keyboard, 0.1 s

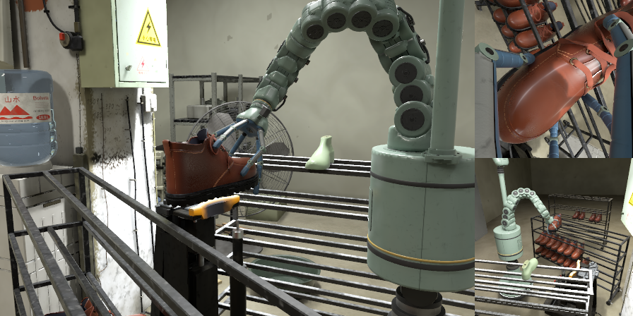R -29 210 1113, -45 74 -50, -75 -1 66, 101, tips 0 -56 191, 108 -35 187, 31 43 191, -36 49 191, -106 -34 188. Camera 1165, 0 16 99, 100 1 0

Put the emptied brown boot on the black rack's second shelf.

> d6 f16 w10 x15
